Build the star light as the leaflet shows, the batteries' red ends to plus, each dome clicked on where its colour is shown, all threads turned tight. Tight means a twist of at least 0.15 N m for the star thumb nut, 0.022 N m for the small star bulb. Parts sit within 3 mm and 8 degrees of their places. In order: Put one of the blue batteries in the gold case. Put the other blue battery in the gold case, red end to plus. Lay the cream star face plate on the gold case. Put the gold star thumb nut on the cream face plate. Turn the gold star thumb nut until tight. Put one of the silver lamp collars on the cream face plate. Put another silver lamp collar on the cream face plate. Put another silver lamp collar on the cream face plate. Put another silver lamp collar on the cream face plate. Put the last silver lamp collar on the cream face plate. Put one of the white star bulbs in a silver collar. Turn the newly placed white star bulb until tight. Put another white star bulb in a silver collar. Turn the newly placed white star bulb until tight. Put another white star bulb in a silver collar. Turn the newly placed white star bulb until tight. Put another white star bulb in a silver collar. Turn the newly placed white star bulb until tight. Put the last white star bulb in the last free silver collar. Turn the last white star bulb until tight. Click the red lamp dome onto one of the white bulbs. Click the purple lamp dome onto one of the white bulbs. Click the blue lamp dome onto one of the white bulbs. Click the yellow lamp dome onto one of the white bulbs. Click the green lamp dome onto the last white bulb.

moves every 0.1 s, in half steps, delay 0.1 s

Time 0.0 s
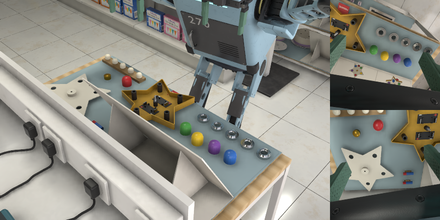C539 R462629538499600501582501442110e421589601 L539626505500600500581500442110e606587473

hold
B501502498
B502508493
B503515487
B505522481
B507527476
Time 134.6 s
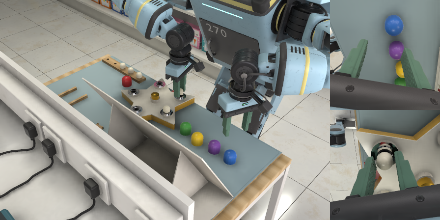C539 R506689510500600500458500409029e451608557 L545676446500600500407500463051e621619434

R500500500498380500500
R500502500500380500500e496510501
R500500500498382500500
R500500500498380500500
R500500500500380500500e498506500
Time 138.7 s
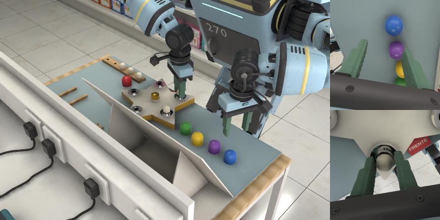C539 R505689510500600500444500583029e453602556 L545676446500600500407500463051e621618434

R500502500500382500500
R500500500498382500500e496510501
R500500500498380500500
R500500500498380500500
R500500500498380500500e494512501
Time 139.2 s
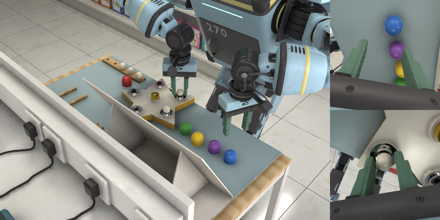C539 R506689510500600500401500487029e452606556 L545676446500600500407500463051e621618434

R500500500498382500500
R500500500500382500500
R500500500500380500500e496510501
R500500498498382500500
R500500500498382500500
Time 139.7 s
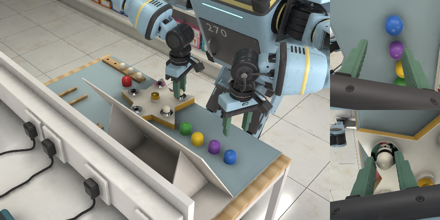C539 R506689510500600501458500409029e451608556 L545676446500600500407500463051e621619434

R500500500498380500500e498508500
R500500500500380500500
R500500500500380500500
R500500500498380500500e495510503
R500500500498380500500
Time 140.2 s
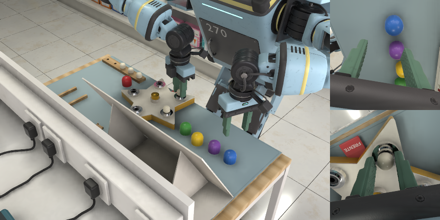C539 R506689510500600501562500422029e450611557 L545676446500600500407500463051e621619434

R500500500498388500489e500502500
R500500500500430500500
R498500500500476500500
hold
R498500500
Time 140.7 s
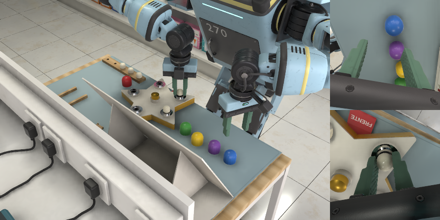C539 R506689509500600500599500486022e449612557 L545676446500600500407500463051e621619434

hold
hold
R498500500502550500500
R498500500502600500500
R498500500502618500500e504488499
R498500500502620500500
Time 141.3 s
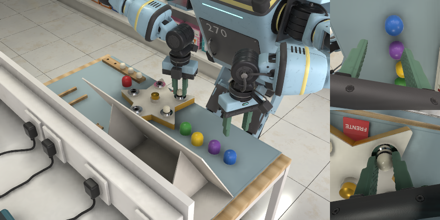C539 R506689509500600500583500444022e450611557 L545676446500600500407500463051e621618434

R498500500502622500500
R498500500502622500500
R498500500502620500500e504486499
R498500500502620501500
R498500500502622501500
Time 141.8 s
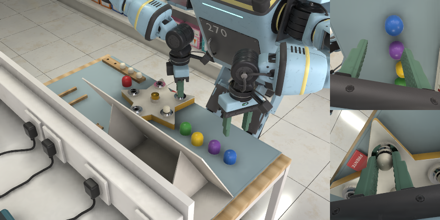C539 R506689509501600500497500400022e450609557 L545677446500600500407500463051e621618434

R498500500502622500500
R498500500502622500500e504486499
R498500500502622500500
R498500500502622500500
R498500500502620500500e506486499
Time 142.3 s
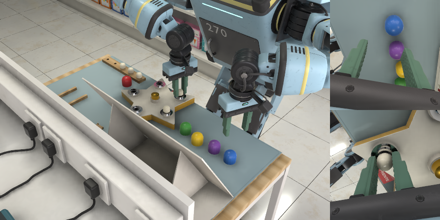C539 R506689509500600500409500459022e451606556 L545676446500600500407500463051e621619434

R498500500504622499500
R498500500504622499500e508480498
R498500500502622500500
R498500500502622501500
R498500500502622500500
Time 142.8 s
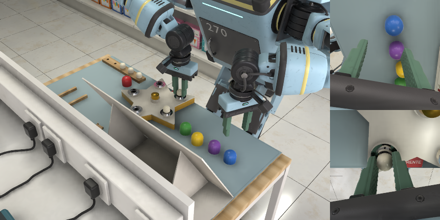C539 R506689509500600500430500572022e454602555 L545676446500600500407500463051e621618434

R498500500502620500500e510482498
R498500500502622500500
R498500500502614501500
R498500500502572501500
R498500500502520500510
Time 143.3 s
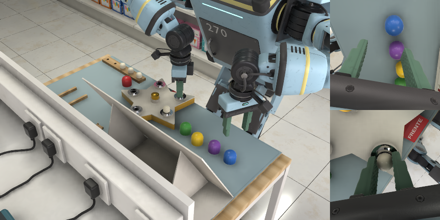C539 R506689509500600500520500598022e455598555 L545676446500600500407500463051e621619434

R498500500500460500507e498504500
R499500502500414500500
R500500502500394500500
R500500500498390500500e492516502
R500500498498388500500
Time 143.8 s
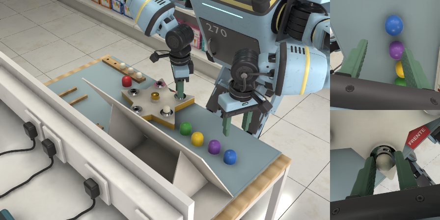C539 R506690510500600501479499598029e454600555 L545676446500600500407500463051e621618434

R500500500498388500500
R500502500498390500500e494514501
R500500500498390500500
R502500500500388500500e498510499
R500500500500388500500
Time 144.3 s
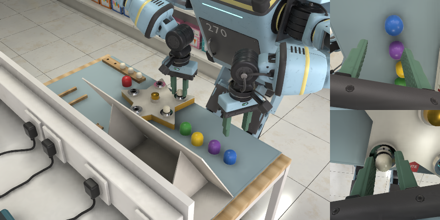C539 R506690510500600500403500522029e452605556 L545677446500600500407500463051e621618434

R500500500498390500500
R500500500498390500500e493512504
R500500500498390500500
R500500500498390500500e495508503
R500500500500390500500
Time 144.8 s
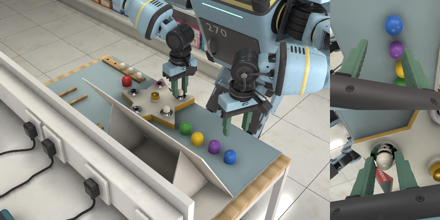C539 R506690510500600500424500435029e451608556 L545676446500600500407500463051e621618434

R500500500500388500500e498504500
R500500500498390500500
R500500500498390500500
R500500500500388500500
R500500500500390500500e498506500
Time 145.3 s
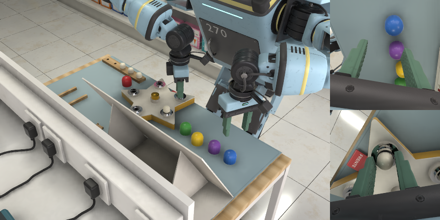C539 R506689510500600500517500401029e450610557 L545676446500600500407500463051e621619434

R500500500498390500500
R500500500498388500500
R500500500500388500500e498506500
R500500500500398500488
R500500500498436500500
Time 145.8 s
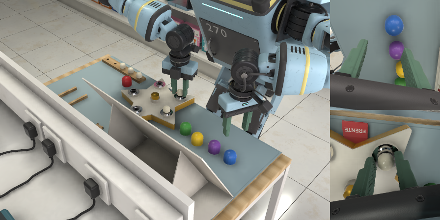C539 R506689510500600500597500474029e449612557 L545676446500600500407500463051e621619434

R498500500500476500500
R498502500500496500500
hold
hold
R498502500502546500500e502492500
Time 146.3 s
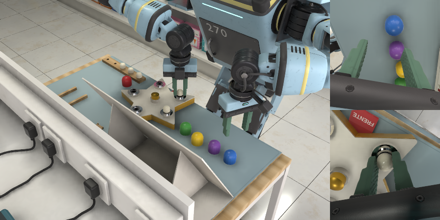C539 R506689510500600500600500493022e449613557 L545676446500600500407500463051e621619434

R498502500502592500500
R498502500502610500500
R498502500502612500500
R498502500502612500500e502492500
R498502500502612500500
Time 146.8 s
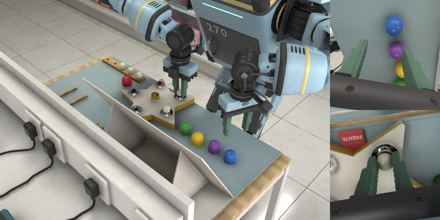C539 R506689509500600500561500421022e450611557 L545677446500600500407500463051e621618434

R496502501502610500500
R496502501502610500500e504488499
R496502501502612501500
R496502501502612501500
R496502501502612500500
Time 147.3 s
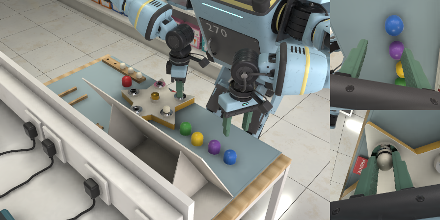C539 R506690509500600500465500406022e451609557 L545676446500600500407500463051e621619434

R496502501502610500500e507486496
R499502502504610501500
R499502502504610501500
R499502502502610500500
R499502502502610500500e506486499
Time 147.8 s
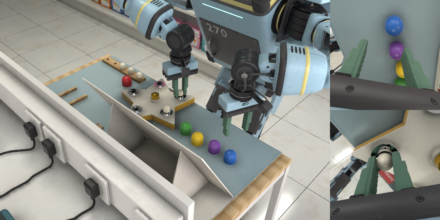C539 R506690509500600500404500471022e452606556 L545676446500600500407500463051e621619434

R499502502502610500500
R499502502502612500500
R499502502504610499500
R499502502504610499500e506484499
R499502502502610500500
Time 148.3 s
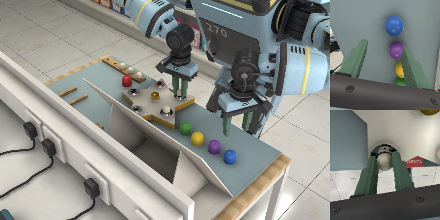C539 R506690509500600500432500574022e453602556 L545677446500600500407500463051e621618434

R499502502502604500500
R498502500502566500500
hold
hold
hold
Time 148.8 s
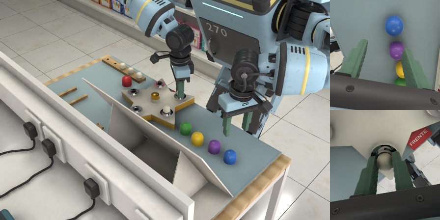C539 R506690509500600500485500599022e454601555 L545677446500600500407500463051e621618434

R499502502500502500510
R499502502500502500507
R500500500
hold
hold
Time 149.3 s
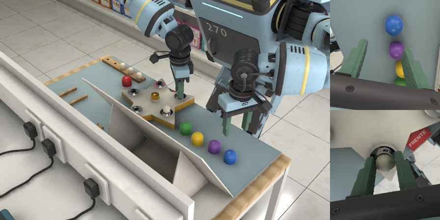C539 R505690510500600500486500599029e454601556 L545676446500600500407500463051e621618434

hold
hold
R500484500500494500500
R497466505500484500500
R475450524500462500500
R452448548500440500503e461476573
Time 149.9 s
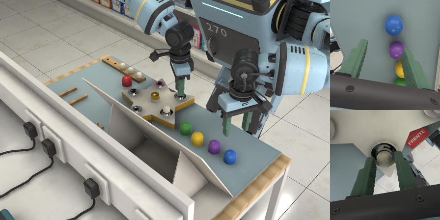C539 R505686510500600500480500598029e454599557 L545676446500600500407500463051e621618434

R430468570498426500500e447488599
R417496585498420500500e444508612
R412512590500418502500
R412516590500418502500
R414514590500420502500
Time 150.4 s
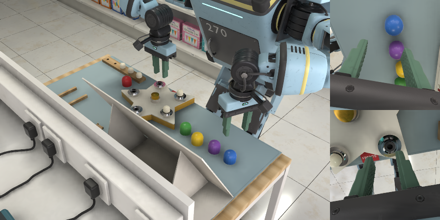C539 R485681531500600500419500559032e438600591 L545676446500600500407500463051e621618434

R416514587500420500503e480530636
R417514585500422502500e494528633
R419514583499424502500e506538632
R422514580500426502500
R423512577500430502500e524556620
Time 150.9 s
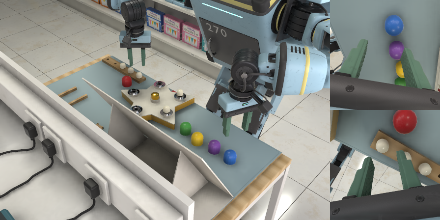C539 R463685555500600500400500491035e437610628 L545677446500600500407500463051e621618434

R437510564500442502500
R455508545500458502500
R476504522500476502500
R492502508
R498500500
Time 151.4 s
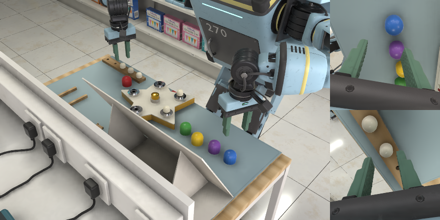C539 R451687568500600500412500453035e442618643 L545676446500600500407500463051e621619434

hold
hold
R500506498
R499516496
R500530498
R500542498
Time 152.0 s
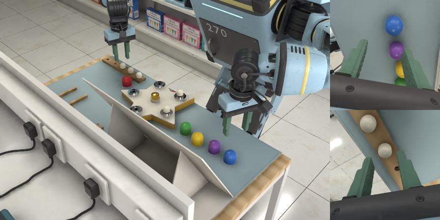C539 R451688567500600500412500453035e441619642 L545676446500600500407500463051e621619434

R500540498
R500528500
R500514500e500510500
Re500510502
hold
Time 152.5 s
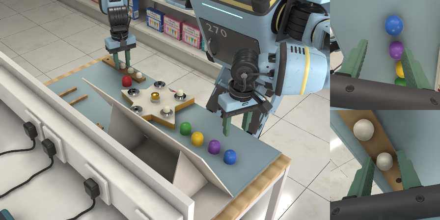C539 R451697567500600500412500453035e440621641 L545676446500600500407500463051e621619434

R500500500
R500500500500500500483
hold
hold
hold
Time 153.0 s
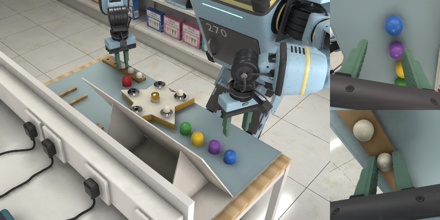C539 R450697567500600500412500453022e440622641 L545676446500600500407500463051e621619434

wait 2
R500482500500494500500
R501462496500482500500
R506440474500448500500
R514430447500414500500
R521446415500394500500e474454403
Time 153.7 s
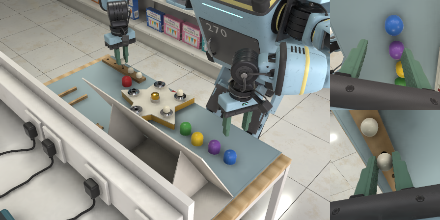C539 R451687563500600500428500431022e439618636 L545676446500600500407500463051e621618434

R528476389500388500500e470456371
R531494378500386500500e478466359
R533500377500384500500
R531500378498384500500
R531500378498384500500e511500372
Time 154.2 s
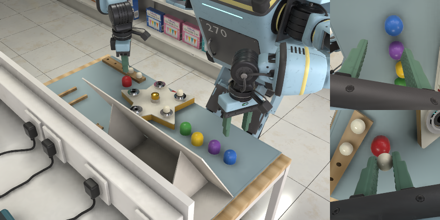C539 R459682533500600501525501403022e434610600 L545676446500600500407500463051e621619434

R529500378498384500500e521504376
R529502378498386500500e528508383
R528502383498390500500e533516394
R528500391498396500500e539520401
R520500417498422500500e533514429
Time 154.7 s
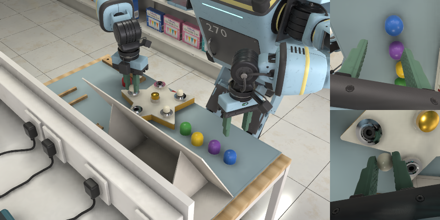C539 R467682501500600501597500474022e442613569 L545676446500600500407500463051e621618434

R511502448498450500500e523510456
R503500477498476500500e510506481
R499500494e501502498
Re499500502
R498502500
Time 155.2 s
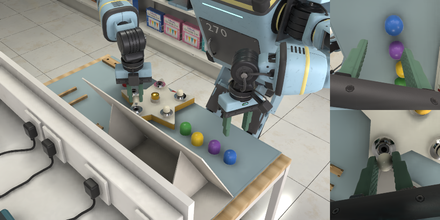C539 R469682491500600501600500506022e445614563 L545676446500600500407500463051e621618434

hold
hold
R498516500
R498530500
R500532502
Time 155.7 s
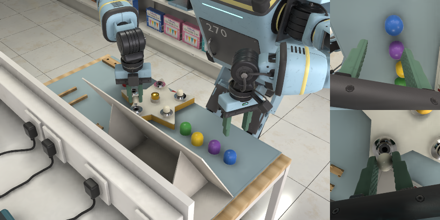C539 R469683491500600501600500506022e445615563 L545676446500600500407500463051e621619434

R500526500
R500516500
hold
hold
R498504500500548500500
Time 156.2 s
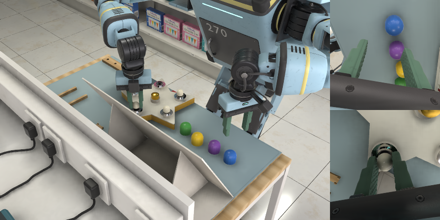C539 R469688491500600501600500506022e445618562 L545676446500600500407500463051e621619434

R498504500500596500500e500490502
R498504500500616500500
R498504500502618500500
R498504500501618498500e500492502
R498504500500618498500
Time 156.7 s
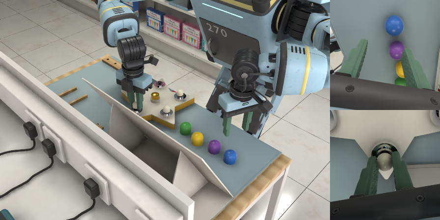C539 R469688491500600500575500434022e445616562 L545676446500600500407500463051e621619434

R498504500502618500500
R498504500502618500500e503490497
R498504500502618500500
R499504502502618500500
R499504502502618500500e502486501
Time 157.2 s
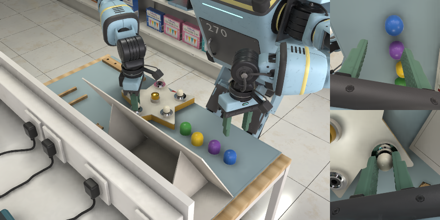C539 R469689491500600500477500403022e446614562 L545676446500600500407500463051e621619434

R499504502502616500500
R499504502502618500500
R499504502501618498500e505484497
R499504502501618498500
R499504502502618500500
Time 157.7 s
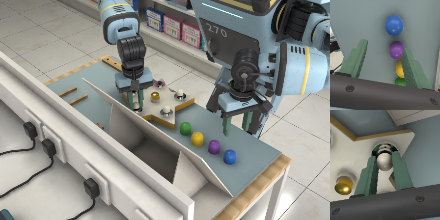C539 R469689491500600500401500486022e447609561 L545676446500600500407500463051e621619434

R500504502502616500500
R500504502504616499500
R500504502503618497500e509482494
R500504502501618498500
R500504502502618500500
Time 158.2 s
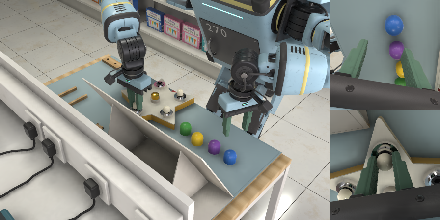C539 R468689491500600500433500574022e449606560 L545676446500600500407500463051e621618434

R500504502502616500500
R500504502502616500500e515476492
R500504502501616498500
R500504502501616498500
R500504502504610499500
